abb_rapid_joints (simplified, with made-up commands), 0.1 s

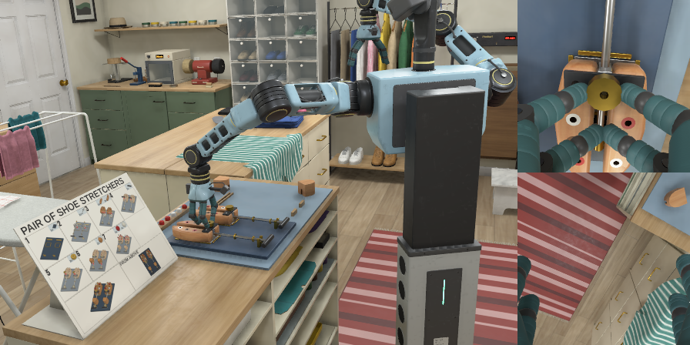R joints 134 -14 -120 35 146 -105 -45, 468 62 1375, 0 0 -100, 0 100 0, 112, tips 19 -66 131, 19 66 131, -19 66 131, -19 -66 131. L joints 71 129 -112 85 -73 54 105, 47 700 960, 0 0 -100, -92 40 0, 20, tips 19 18 130, 19 -18 130, -19 -6 126, -19 6 126. Torso joints 826. Base. Camera -1479 617 1605, 95 -6 -31, -8 -100 -5
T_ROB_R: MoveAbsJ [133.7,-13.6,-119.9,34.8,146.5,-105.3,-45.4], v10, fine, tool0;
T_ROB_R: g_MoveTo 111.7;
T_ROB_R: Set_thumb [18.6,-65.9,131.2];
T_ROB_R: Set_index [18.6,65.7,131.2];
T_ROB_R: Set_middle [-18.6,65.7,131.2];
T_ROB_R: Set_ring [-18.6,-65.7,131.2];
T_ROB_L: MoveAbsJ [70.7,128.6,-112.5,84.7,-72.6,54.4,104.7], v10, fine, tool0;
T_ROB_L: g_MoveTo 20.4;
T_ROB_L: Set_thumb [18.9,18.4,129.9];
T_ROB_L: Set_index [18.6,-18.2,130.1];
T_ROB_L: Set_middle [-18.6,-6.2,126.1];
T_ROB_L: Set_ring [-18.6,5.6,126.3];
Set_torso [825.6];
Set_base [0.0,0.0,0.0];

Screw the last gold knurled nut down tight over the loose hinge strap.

T_ROB_R: MoveAbsJ [133.8,-13.5,-119.9,35.0,146.5,-105.3,-45.3], v10, fine, tool0;
T_ROB_L: MoveAbsJ [73.4,129.7,-112.0,87.7,-77.3,56.2,68.1], v150, fine, tool0;
T_ROB_L: g_MoveTo 5.7;
T_ROB_L: Set_thumb [18.9,5.4,125.9];
T_ROB_L: Set_index [18.6,2.7,121.6];
T_ROB_L: Set_middle [-18.6,1.3,122.7];
T_ROB_L: Set_ring [-18.6,-1.4,123.3];
Set_base [0.0,0.2,0.0];
